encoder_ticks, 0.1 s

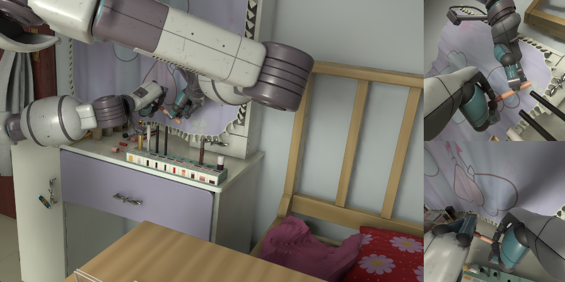R joints 85 54 -83 108 62 -40 70, 692 -89 141, -17 56 -81, 98 7 -16, 0, tips 25 44 133, 28 69 135, 9 56 79. L joints 43 19 -57 112 -59 -69 56, 698 -18 172, 81 28 -52, -58 20 -79, 0, tips 25 -44 133, 27 -70 135, 9 -56 79. Torso joints 487. Base. Camera -440 -879 551, 82 46 -33, 51 -86 8
3015,2659,1109,3279,2753,1596,2843,0,25,44,133,28,69,135,9,56,79,2532,2269,1397,3322,1377,1267,2682,0,25,-44,133,27,-70,135,9,-56,79,487,0,0,2048

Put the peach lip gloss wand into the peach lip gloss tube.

3012,2661,1110,3283,2744,1600,2847,0,26,52,130,29,61,130,9,55,79,2528,2281,1402,3335,1396,1286,2697,0,26,-51,130,28,-63,131,9,-56,79,487,0,0,2048
